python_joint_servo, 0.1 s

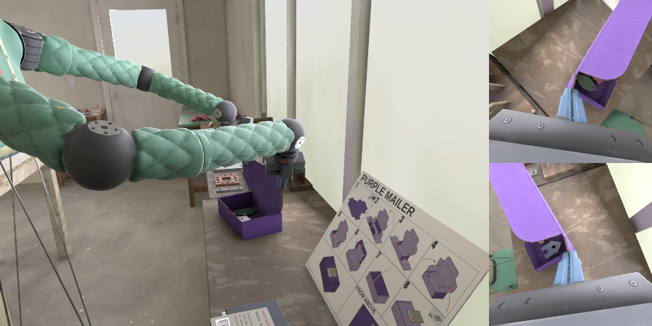R joints 66 23 -76 70 91 -66 -53, 920 20 174, -2 50 -87, 100 5 0, 2. L joints 66 56 -85 101 75 -47 -5, 821 272 176, 33 -38 -86, -76 -65 0, 2. Torso joints 867. Base. Camera 779 -999 560, 3 96 -29, 100 -4 -4
right.servo_j([1.144, 0.398, -1.329, 1.230, 1.586, -1.149, -0.927])
right.gripper.move(0.002)
left.servo_j([1.144, 0.979, -1.481, 1.755, 1.315, -0.818, -0.079])
left.gripper.move(0.002)
torso.move(0.867)
base.move(0.000, 0.000, 0.000)

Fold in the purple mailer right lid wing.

right.servo_j([1.128, 0.459, -1.357, 1.375, 1.425, -1.005, -0.541])
right.gripper.move(0.000)
left.servo_j([1.029, 0.970, -1.364, 1.842, 0.987, -0.901, 0.376])
left.gripper.move(0.000)
